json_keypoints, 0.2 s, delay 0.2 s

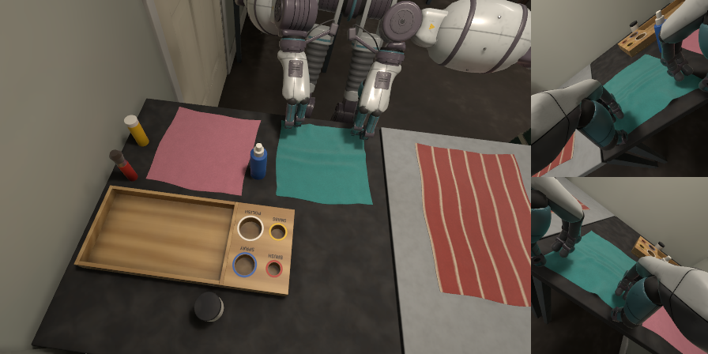R 428 -122 39, 1 1 -100, 99 17 1, 28, tips 21 34 153, 30 83 154, 6 82 154. L 415 59 38, 0 0 -100, -100 -5 0, 28, tips 21 -34 153, 30 -82 155, 5 -83 154. Base. Camera 970 -109 625, -49 -7 -87, -21 98 4
{"right": {"points": [427.8, -123.9, 159.4, 404.9, -126.5, 39.2, 452.1, -118.4, 39.6], "thumb": [21.1, 33.9, 153.2], "index": [29.8, 82.5, 154.2], "middle": [6.2, 82.0, 154.4]}, "left": {"points": [414.7, 58.8, 157.6, 391.0, 58.1, 37.5, 439.2, 60.3, 37.7], "thumb": [21.0, -34.2, 153.4], "index": [29.6, -82.5, 154.6], "middle": [5.3, -83.3, 154.0]}, "base": [0.0, 0.0, 0.000]}

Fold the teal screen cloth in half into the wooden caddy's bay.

{"right": {"points": [464.9, -120.7, 168.7, 425.6, -127.4, 48.6, 504.4, -113.2, 48.8], "thumb": [21.1, 16.1, 153.2], "index": [29.8, 99.3, 154.2], "middle": [6.2, 99.6, 154.4]}, "left": {"points": [448.2, 61.2, 168.3, 408.5, 59.2, 48.2, 488.7, 64.0, 48.5], "thumb": [20.9, -16.5, 153.6], "index": [29.7, -99.8, 154.7], "middle": [5.8, -100.1, 154.3]}, "base": [-0.1, -0.1, 0.000]}
